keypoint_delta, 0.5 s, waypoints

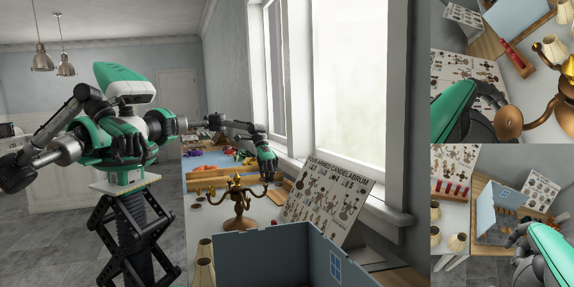R -244 154 747, 0 100 1, 93 1 -38, 40, tips 15 9 117, 15 85 118, 6 43 74, -10 40 66, -22 39 59. L 186 343 1135, 1 100 0, -22 0 98, 48, tips 16 -14 125, 23 -78 125, 6 -77 125, -10 -43 56, -22 -41 51. Base. Camera 538, -1 16 99, 100 8 0

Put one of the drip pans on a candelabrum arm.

R500500500496500502504500498t500500500i500499500m500501500r500500500l500500500 L501505501503500485497500514t500485498i500508499m500507499r500500500l501501501 B500500500
